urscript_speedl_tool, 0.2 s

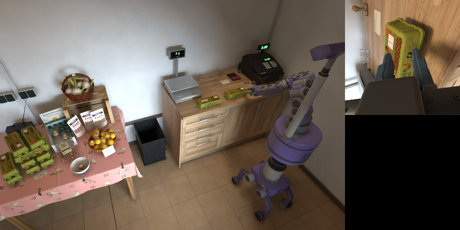R 792 1244 1713, -32 55 77, 49 79 -36, 32. Base. Camera 1502, 0 68 73, 100 0 0

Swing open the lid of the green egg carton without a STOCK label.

speedl(in_tool([-0.063, 0.057, 0.051, 0.78, 0.20, 0.63]), a=5)
rq_move(167)
set_base([0.000, 0.000, 0.00])
